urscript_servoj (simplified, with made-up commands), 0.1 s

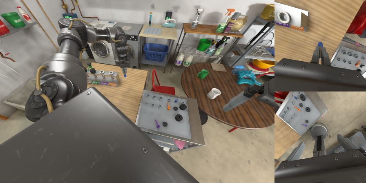R joints 157 15 -125 126 -40 45 -159, 367 -123 1359, 0 0 -100, 0 -100 0, 110. L joints 101 63 -116 88 -74 5 -31, 486 532 1068, 0 0 -100, 57 -82 0, 9. Torso joints 905. Base. Head 42 53. Camera 106 50 1593, 45 40 -80, 66 -75 0
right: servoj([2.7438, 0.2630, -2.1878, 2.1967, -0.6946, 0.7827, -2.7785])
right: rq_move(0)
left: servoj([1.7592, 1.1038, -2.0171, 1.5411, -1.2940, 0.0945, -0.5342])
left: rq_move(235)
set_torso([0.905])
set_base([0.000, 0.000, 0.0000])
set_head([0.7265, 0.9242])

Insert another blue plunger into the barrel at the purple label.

right: servoj([2.7441, 0.2635, -2.1885, 2.1968, -0.6951, 0.7830, -2.7796])
left: servoj([1.8080, 1.1966, -2.0306, 1.4416, -1.3467, 0.1152, -0.7270])
left: rq_move(241)
set_base([0.000, 0.000, -0.0004])
